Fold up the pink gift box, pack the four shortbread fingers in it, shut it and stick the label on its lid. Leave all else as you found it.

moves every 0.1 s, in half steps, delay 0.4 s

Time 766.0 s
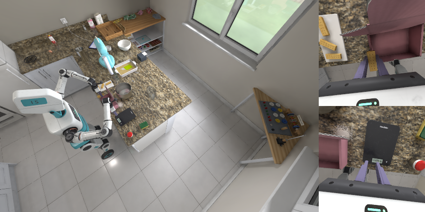C561 R379814399505600495561493421030e386759329 L326816460499600500560501420030e259739482

L560532447
L530518477
hold
hold
hold
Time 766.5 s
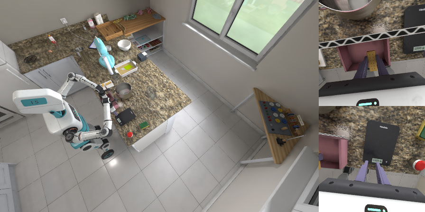C561 R379814399505600495561493421030e386759329 L350819437499600500562500421030e284741467

L504504509
L511512514
L508544511
L503576504
L499586502e514534503
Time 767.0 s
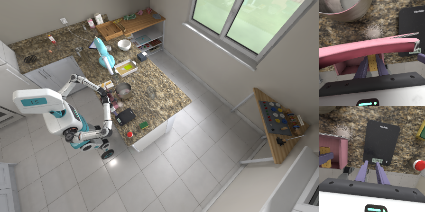C561 R379814399505600495561493421030e386759329 L353820436500600500562500421030e285741467

L500576500
L500550500
L500526500
L500508500
hold
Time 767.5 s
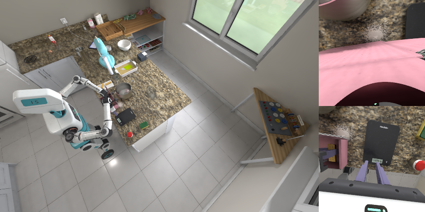C561 R379814399505600495561493421030e386759329 L354836438500600500562500422030e288750468

L500500500
hold
L500500500500500500510
hold
hold
hold
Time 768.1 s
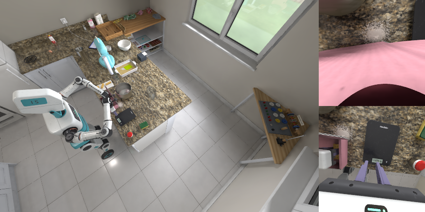C561 R379814399505600495561493421030e386759329 L354842438500600500562500421030e289751468

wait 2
L500494500
L500460500
L499422502
L496392504500498500500e480446495
L486382511500494500500e470440498
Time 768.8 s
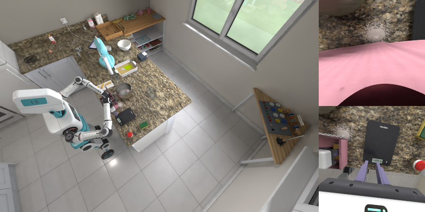C561 R379814399505600495561493421030e386759329 L354841438500600500562500421040e289751468

L453414539500480500500e441452524
L417462570499466502500e412470550
L398492587499458502500
L395504588499456502500
L395508588501456503500e387504546
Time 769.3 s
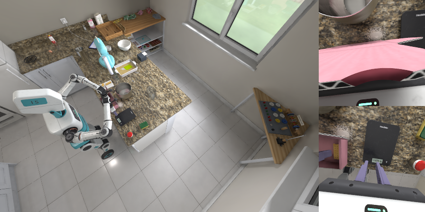C561 R379814399504600495561493421030e386759329 L349816442501600500567499426040e280738470

L398508592501454503500e385508536
L407506601501450503500e392516528
L415506610499444502500e402522520
L428506616499436502500e418522512
L435508620501432503500e434534511
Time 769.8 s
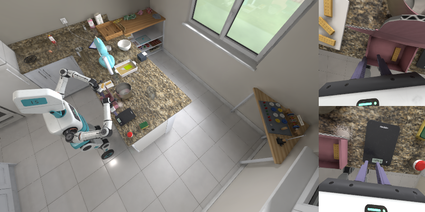C561 R379814399504600495561493421030e386759329 L321816466501600500591499459040e249738484

L432514618501428503500e439544510
L426526611501430503500e441544506
L438558583502444501500e456550507
L457584554504462502500
L478562527504480502500
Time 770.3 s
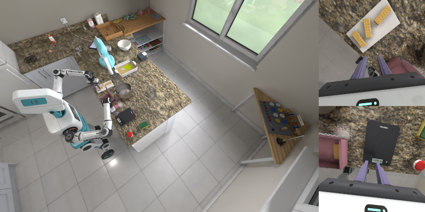C561 R379814399505600495561493421030e386759329 L301818497501600499598499518040e226747488

L494522508502494501500
hold
hold
L494516512
L488530523
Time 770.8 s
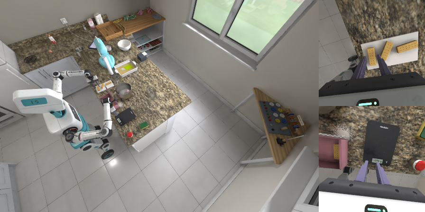C561 R379814399505600495561493421030e386759329 L291831510500600500588500548040e219755489

L489538517
L497534505
L500520500
L500506500
hold
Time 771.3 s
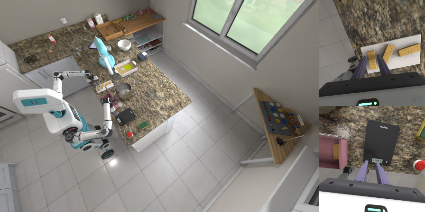C561 R379814399505600495561493421030e386759329 L289837513500600500588500548040e219757489

hold
L501500498500500500497
hold
hold
hold
L500500500500500500497
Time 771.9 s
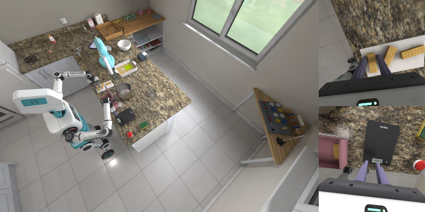C561 R379814399505600495561493421030e386759329 L289839513500600500588500548040e219758490

L500500500500500500497
L500500500500500500497
L500500500500500500497
L500500500500500500497
L500500500500500500497
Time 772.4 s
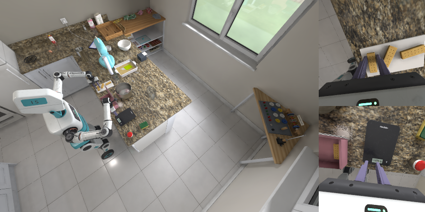C561 R379814399505600495561493421030e386759329 L289839513500600500588500548034e219758490

hold
L500500500500500500497
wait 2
L500476500
L501448498
L512416486500508500500
L527402469500520500500
L551422439500538500500
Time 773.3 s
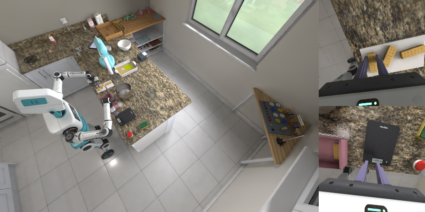C561 R379814399505600495561493421030e386759329 L289839513500600500588500548030e218758490

L568456409500554500500
L570480392499562502500e558470500
L565490385499566502500e562470498
L563496384498566499500e567476496
L567498386498564499500e578480492
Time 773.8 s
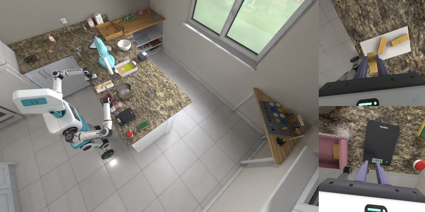C561 R379814399505600495561493421030e386759329 L297818503500600501596499528030e224751489

L578498394498562499500e592482486
L590498402498560499500e606484477
L597498410498556499500e612490469
L600500414498552499500e612498460
L594516424499548497500e602508457
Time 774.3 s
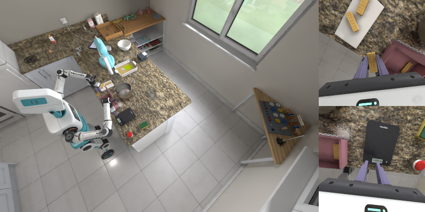C561 R379814399505600495561493421030e386759329 L316816472500600501595501468030e246744487

L580530435499542497500
L546522463499524497500
L516508490
hold
hold
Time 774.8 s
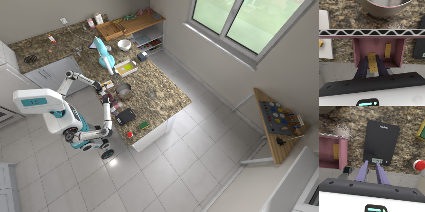C561 R379814399505600495561493421030e386759329 L343819447499600500565501424030e275745477

hold
hold
L511502510
L520512517
L517546511
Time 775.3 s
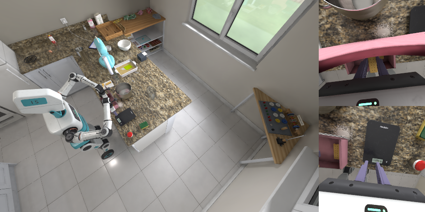C561 R379814399505600495561493421030e386759329 L345820446500600500562500422030e276746476

L507578504
L502586501e512534504
L500576500
L503550495
L507526490
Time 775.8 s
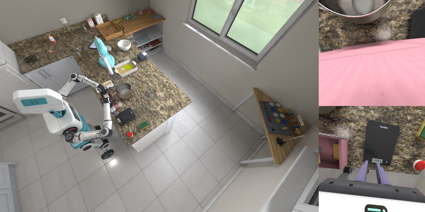C561 R379814399505600495561493421030e386759329 L348827448500600500562500422030e279751476

L505508494
hold
L500500500
hold
L500500500500500500510
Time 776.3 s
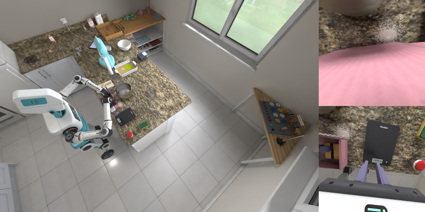C561 R379814399505600495561493421030e386759329 L349841447500600500562500422030e282756476

hold
hold
hold
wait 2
L500494500
L500462500
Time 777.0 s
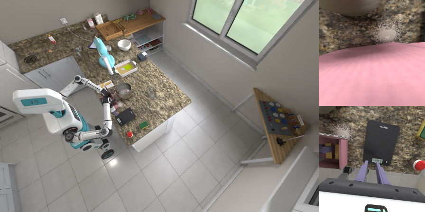C561 R379814399505600495561493421030e386759329 L349841447500600500562500422040e282756476

L500422500
L496392503e486444493
L487384509500498500500
L452416532500488500500
L417460559499480502500
L397490576499476502500
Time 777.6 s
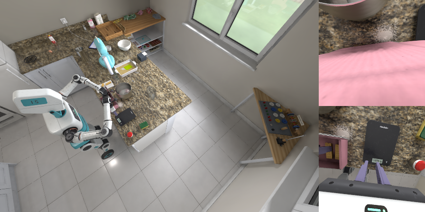C561 R379814399505600495561493421030e386759329 L349827447501600500562500422040e280749475

L393504578499474502500e385502545
L394510581501472503500e386506534
L400508586501470503500
L414506600499464502500
L431504611499460502500
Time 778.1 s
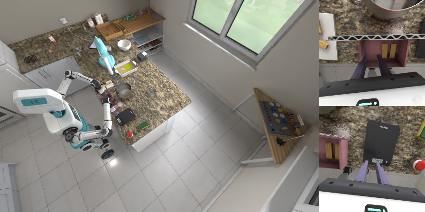C561 R379814399505600495561493421030e386759329 L328815462501600500575499434040e256744485

L449506620501456503500e445516503
L463510627501454503500e468512502
L479514630502452501500e494512504
L490528627502454501500e513514505
L496558601502462501500e524518505
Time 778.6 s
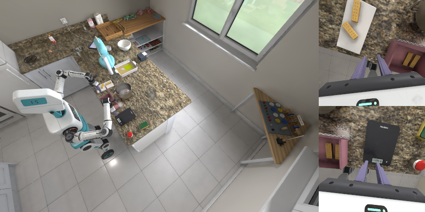C561 R379814399505600495561493421030e386759329 L305817493501600499595499468040e231750490

L501580570502474501500
L502560537504488502500
hold
L503502499503500499500
hold
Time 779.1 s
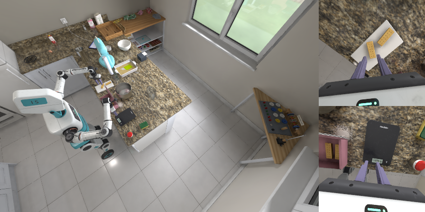C561 R379814399505600495561493421030e386759329 L303828518500600499600500500040e233755491

L502504501
L502516501
L502528501
L502536501
L502534501
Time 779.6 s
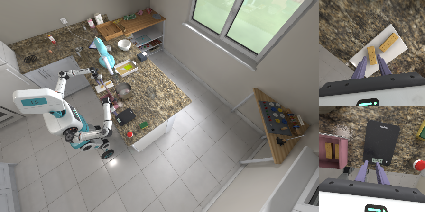C561 R379814399505600495561493421030e386759329 L303831520500600500600500502040e234756491

L502522501
hold
L500500500
hold
L500500500500498500497
